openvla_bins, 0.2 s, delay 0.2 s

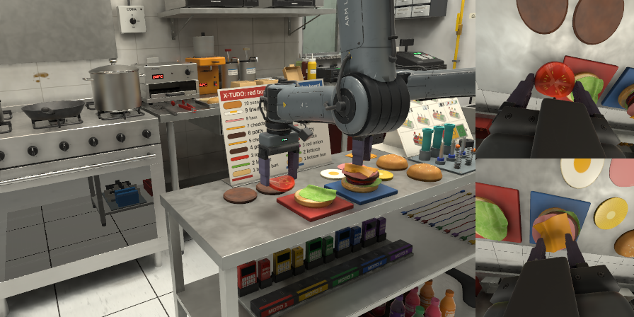R 356 0 1090, 3 95 30, 66 -25 71, 41. L 109 49 1000, 3 95 30, 87 -18 47, 79. Base. Camera 1246, -3 -95 -30

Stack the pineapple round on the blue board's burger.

151 120 153 128 142 133 221 128 128 128 128 128 128 213 128 128 128
